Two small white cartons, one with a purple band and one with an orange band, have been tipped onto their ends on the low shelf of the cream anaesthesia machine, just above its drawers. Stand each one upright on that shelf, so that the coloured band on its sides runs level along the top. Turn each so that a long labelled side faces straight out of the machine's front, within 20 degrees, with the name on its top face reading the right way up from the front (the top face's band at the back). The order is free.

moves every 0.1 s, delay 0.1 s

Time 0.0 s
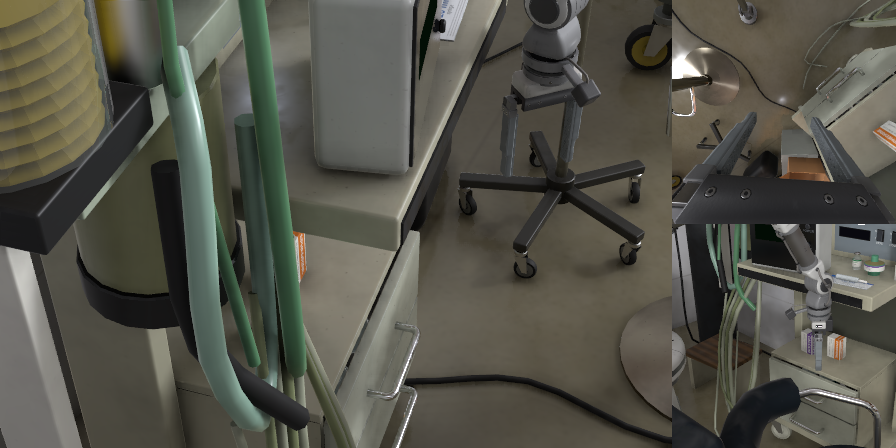C540 R565725543500600500406500467080e605592512

hold
R498497497503497501500
R494492491507493502500
R489486483512487505500
R485481478516483508500
R482478474519480510500
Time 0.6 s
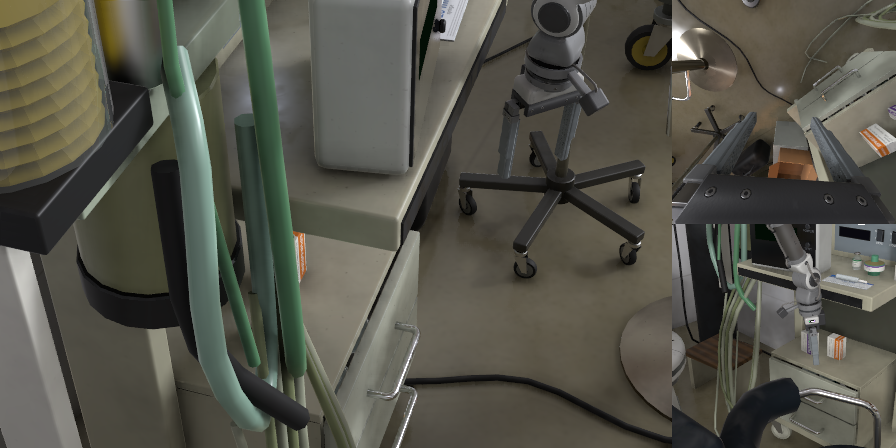C540 R563722539494599511411500455080e602586507

R480477472519479511500
R483479475515482511500
R487483482511487509500
R493491491506493505500
R496497495503496502500
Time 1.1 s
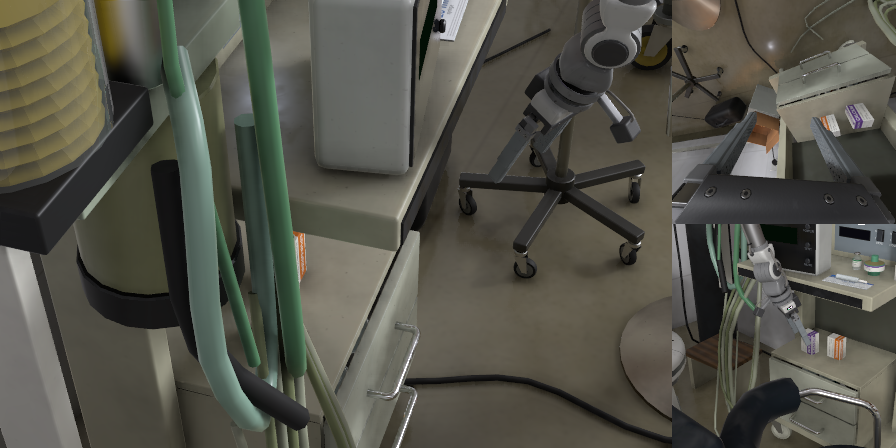C540 R555711527470591530428500431080e591575481

hold
R500500500
hold
R500500500
R500503500e500503499
R500508500e500508499
R500515500e500514500
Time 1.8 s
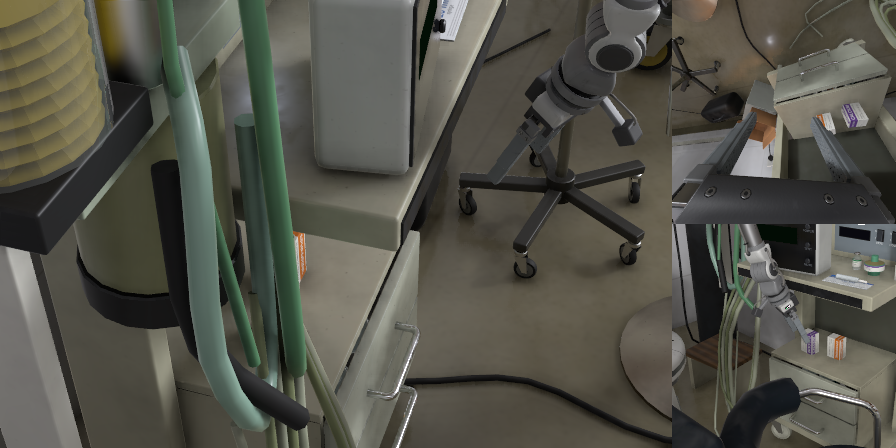C540 R555711526469590531429500430080e589575478

R500519500e500519500
R500524500e499524500
R500528500e497527500
R500528500e497527501
R500525500e498524501
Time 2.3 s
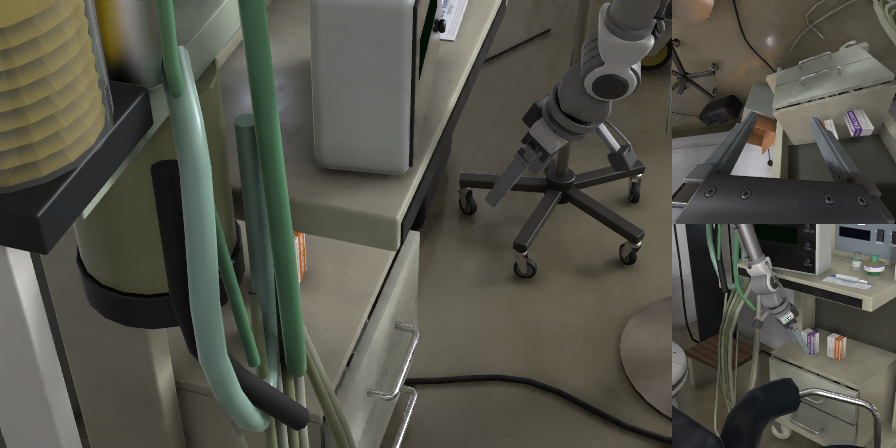C540 R555722526469590531429500430080e589585478

R500520500e500520500
R500519500e501519500
R500520500e501520500
R500520500e501521500
R500522500e500522500
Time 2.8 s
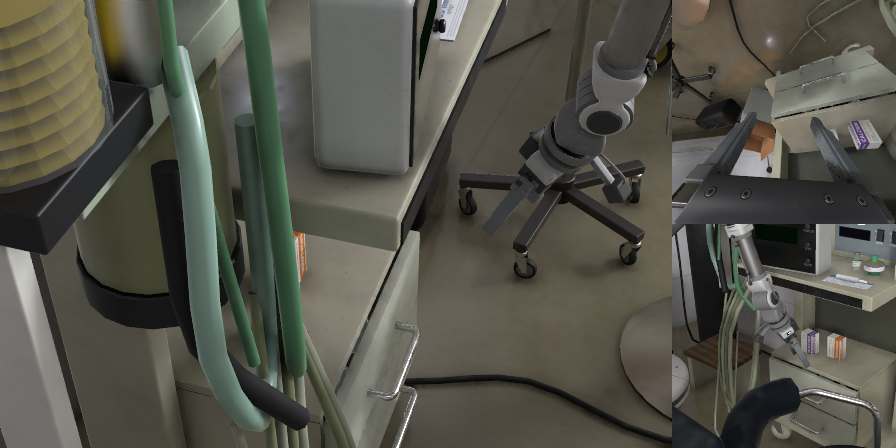C540 R555733526469590531429500430080e588596479

R500521500e500521499
R500522500e500522500
R500522500e500522500
R500522500e500522500
R500522500e500522500
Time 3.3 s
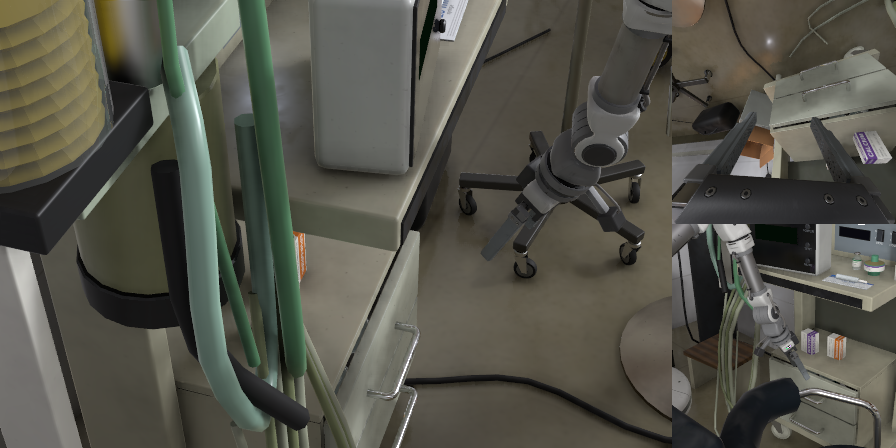C540 R555744526469590531429500430080e588608479

R500522500e500522500
R500521500e501521500
R500522500e500522500
R500522500e500522500
R500521500e500521500
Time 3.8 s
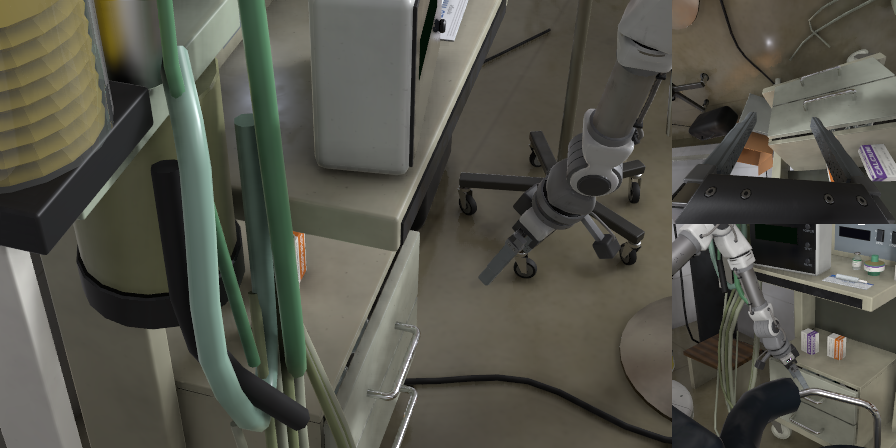C540 R555756526469590531429500430080e588619479

R500517500e502518499
R500513500e504514499
R500507500e503508499
Re501503500
hold
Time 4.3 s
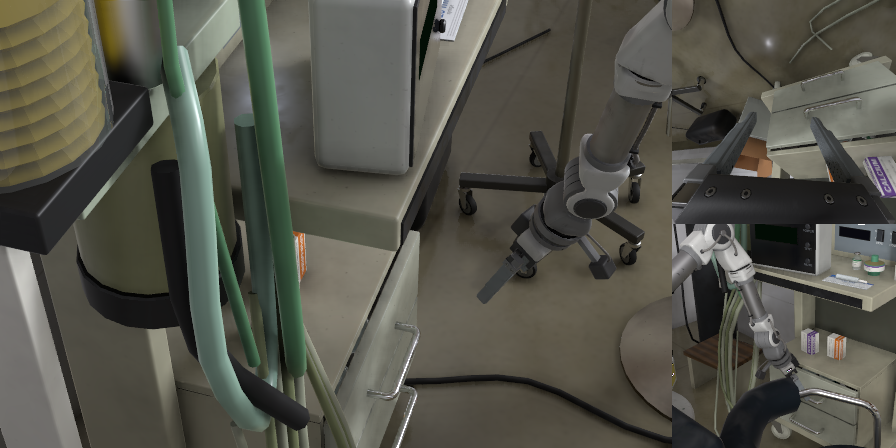C540 R555763526469590531429500430080e589627478

hold
hold
hold
R488499501502498502500
R474497501504495504500
R457494502506491507500
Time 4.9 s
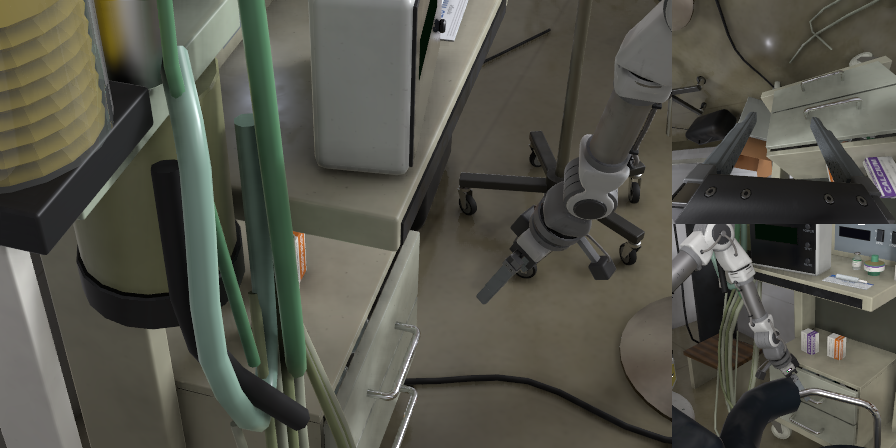C540 R554763526469590531429500430080e589627478

R447491503508488509500
R438490502509487510500
R436490502509487511500
R435489502508486512500
R437489503508486513500
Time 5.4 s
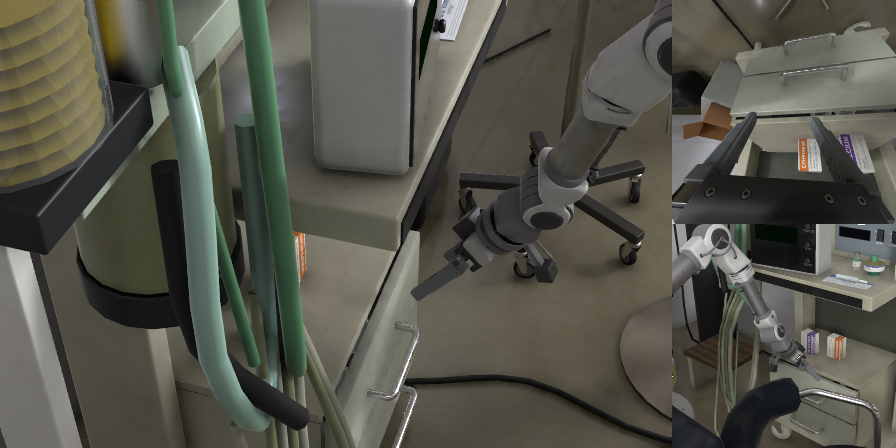C540 R526759527449579534445500417080e583634473

R439490505507487512500e490524504
R442492506506488511500
R455494507504491509500
R470497508502495506500
R485499506501498503500
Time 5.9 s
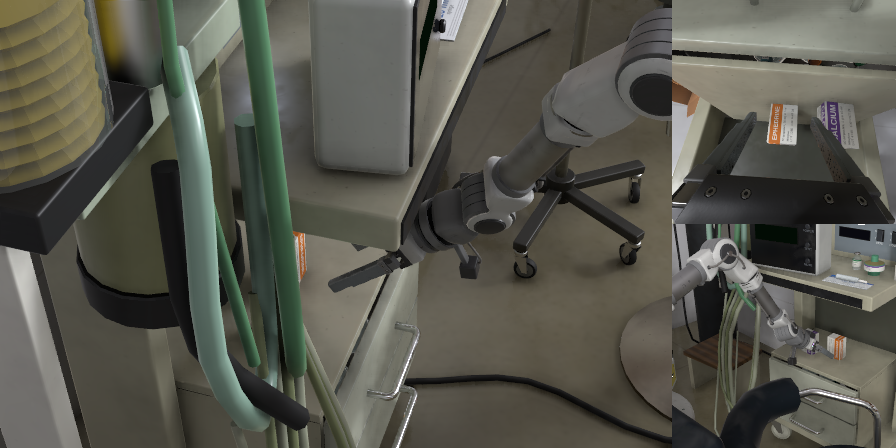C540 R497755528428564528464500407080e579645476

R494500502
hold
hold
R488502506
R476505512
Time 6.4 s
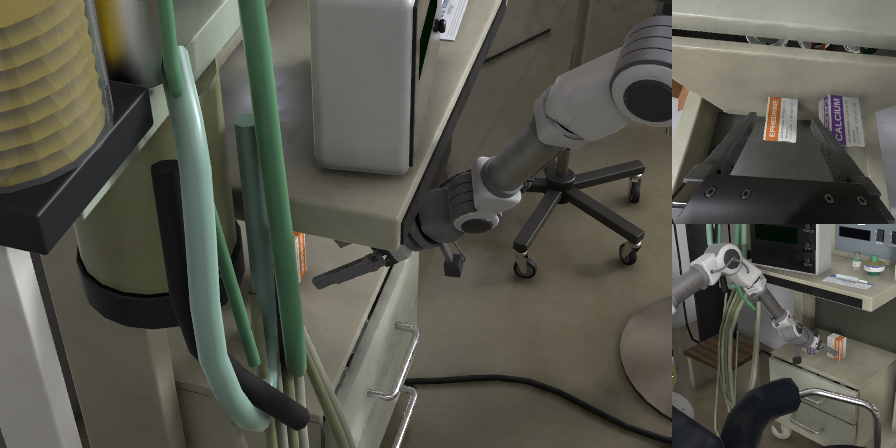C540 R493754530426562527465500406080e579647477

R468508516
R467508515500499500500
R471507513
R477505511
R486503506
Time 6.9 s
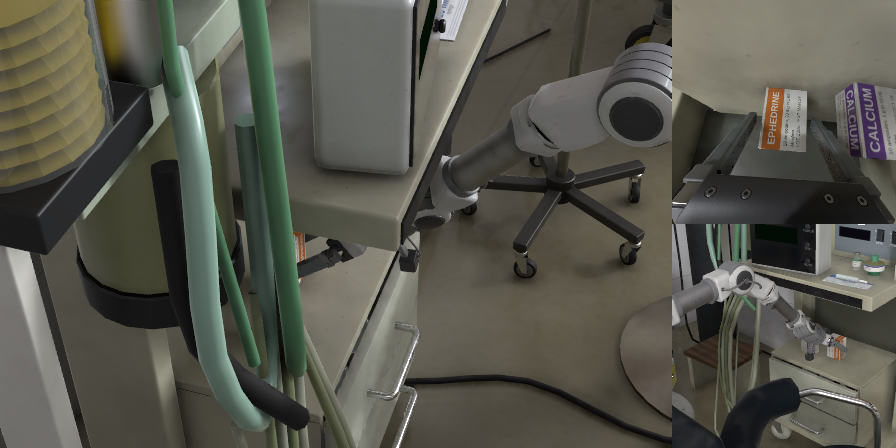C540 R477758536426562527466500406080e579660486

hold
hold
hold
R500499500500500500475
hold
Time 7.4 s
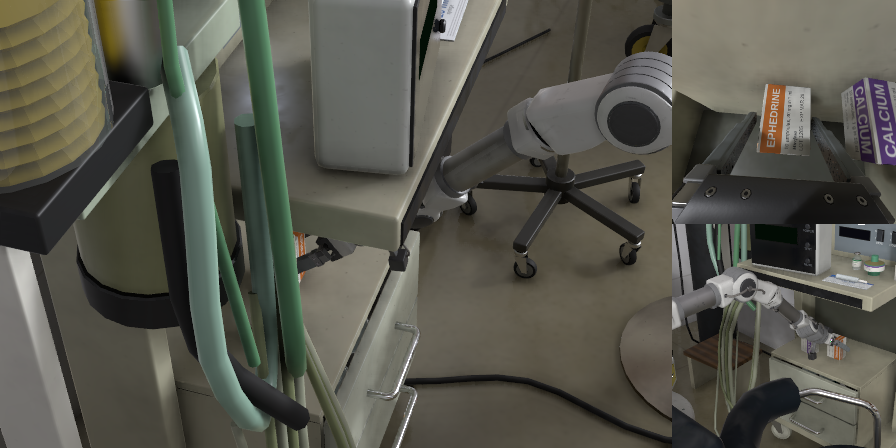C540 R475759537426562527466500406079e580664489

R500500500
hold
R500500500500501500500
R502497499500503500494
R504493498500505500500
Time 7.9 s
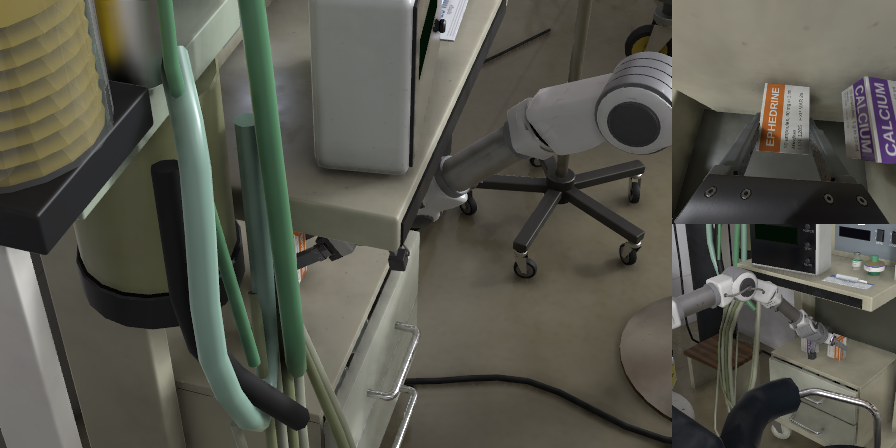C540 R475758537426562528465500406059e580664488

R510492498500511500500
R516496497500517500500
R520498496500523500500
R523499497500526500500
R524499496501527500500
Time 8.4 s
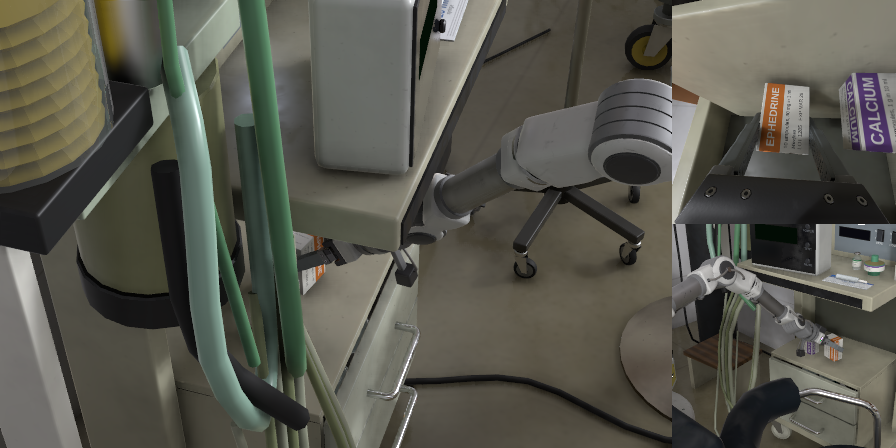C540 R482756536436562545442499418059e573660469

R524499495501527500500
R521500495501523500500
R517502496500518500500
R511506497500512500500
R506508498501507500500
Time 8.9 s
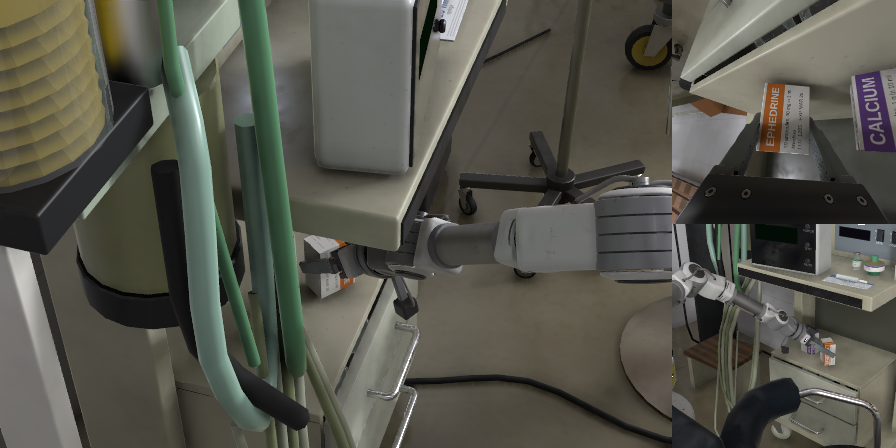C540 R493756534457562566416500446059e569669441

R502506499501503500500
R501502500
hold
hold
hold
R500501500500500500521
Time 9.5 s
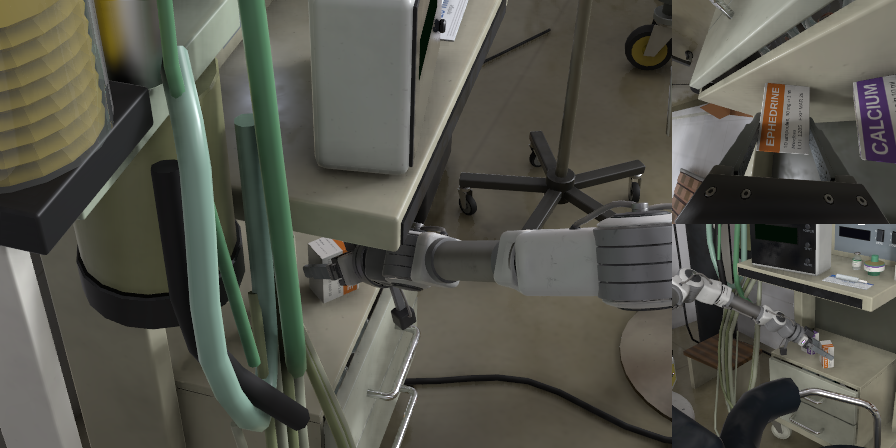C540 R494758534460561568414500449059e569674438

hold
hold
hold
R501499499
R505497493499496500500
R510494486499489500500
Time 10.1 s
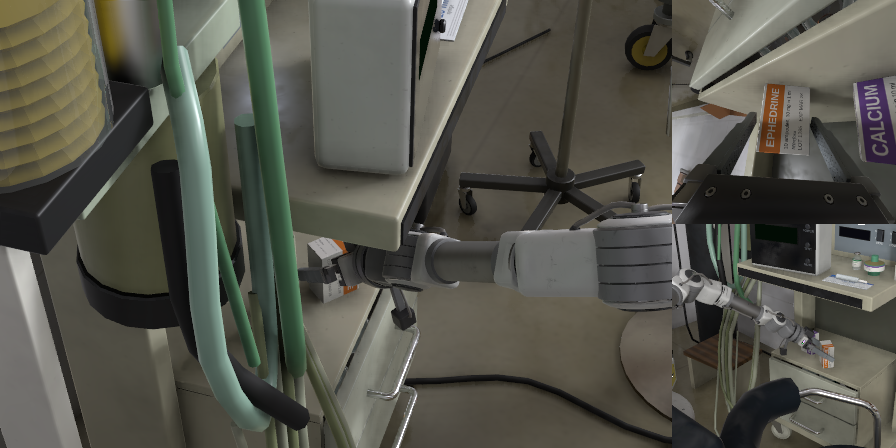C540 R494758534460561568414500450080e569674438

R515493486499479499500
R517494488499470498500e509441541
R514496494499464498500
R509498497498463498500
R506499503498465498500e521477574
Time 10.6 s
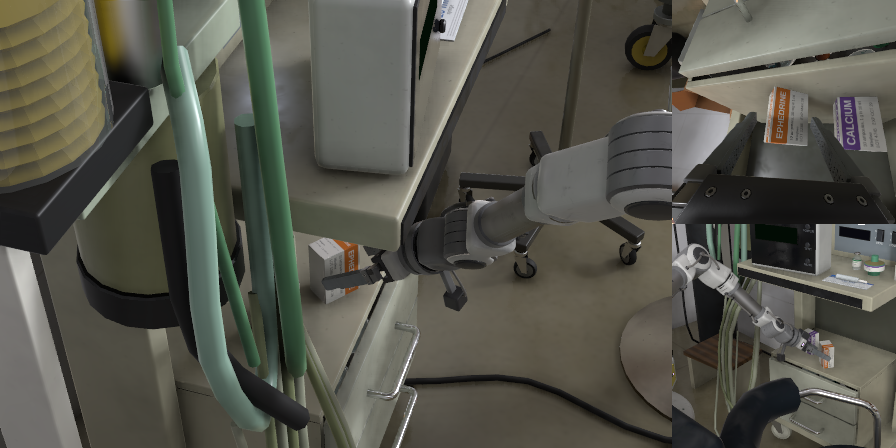C540 R501756528439563547440501420080e572652451

R504499505498465498500e522489568
R502501506498466498500e520501558
R500500508499466497500e517511550
R496502508500463497500e512526541
R493503509500461496500
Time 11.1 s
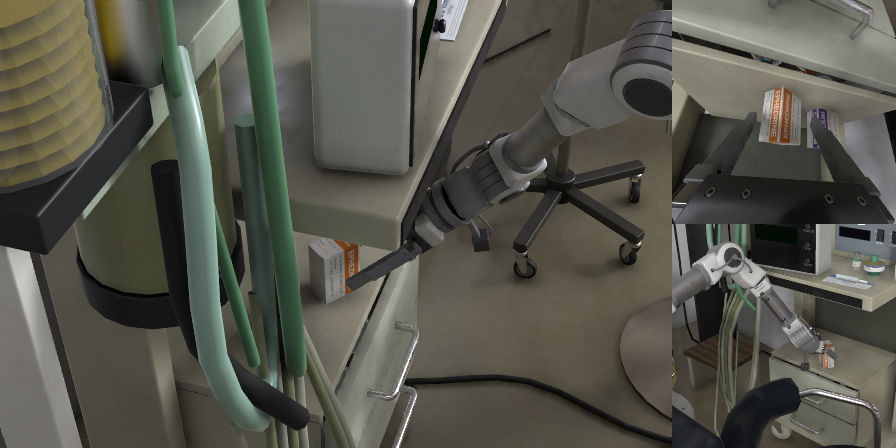C540 R502755530425566504495500400080e580648482

R489507504500465496500
R483507498501472496500
R482507495501482498500
R485504495501489499500
R491502496
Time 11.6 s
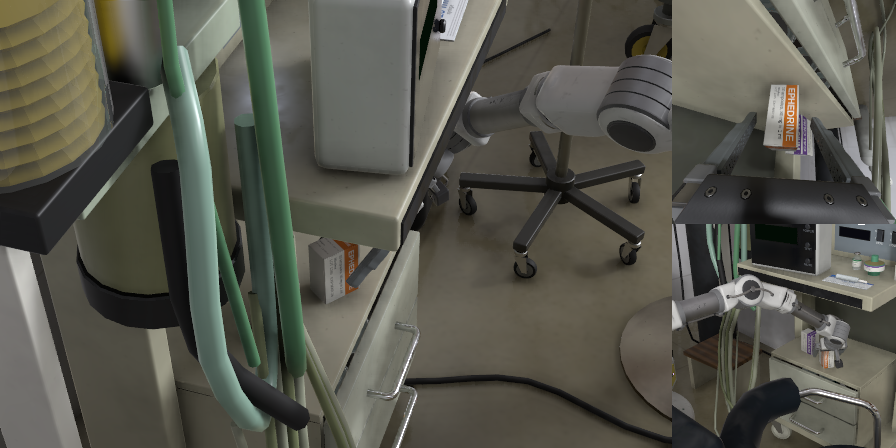C540 R495758531438571467546500411080e583670495

hold
hold
hold
R500499500500500500460
R500500500500500500460
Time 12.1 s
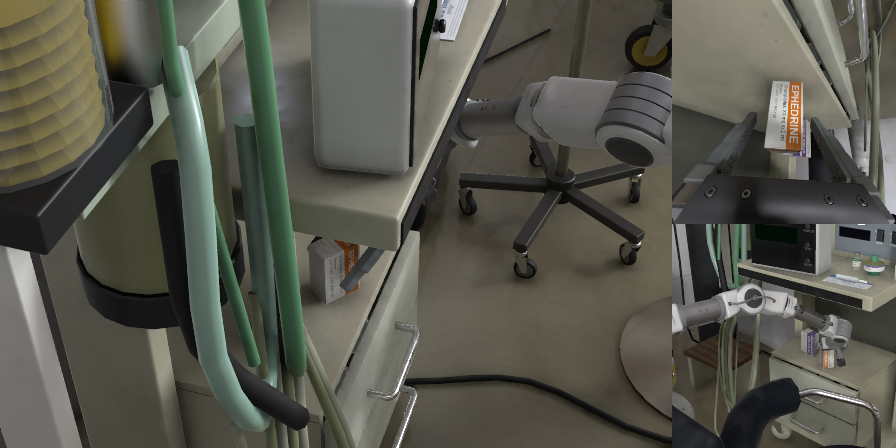C540 R493758530439571465550500413080e583674496

R500500500500500500460
R500500500500500500473
hold
hold
R499496500500500501500
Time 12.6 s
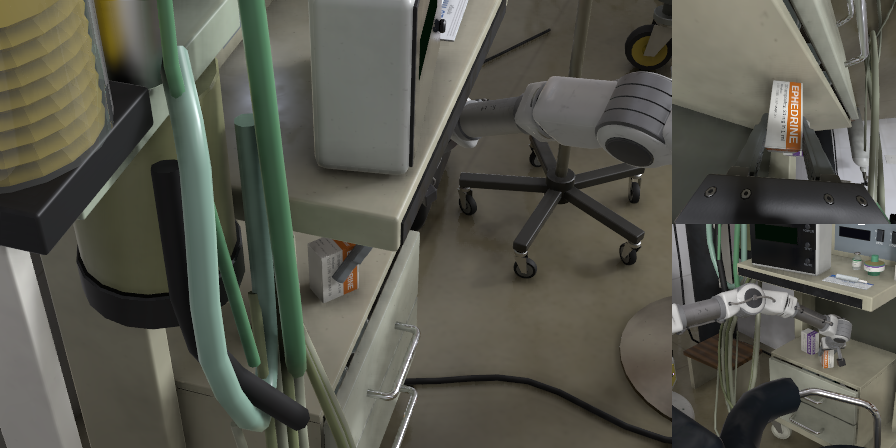C540 R493758530439571464550500414039e583674496

R499490500499500502500
R499485500498500503500
R500485500498500503500
R500488500498500503500
hold
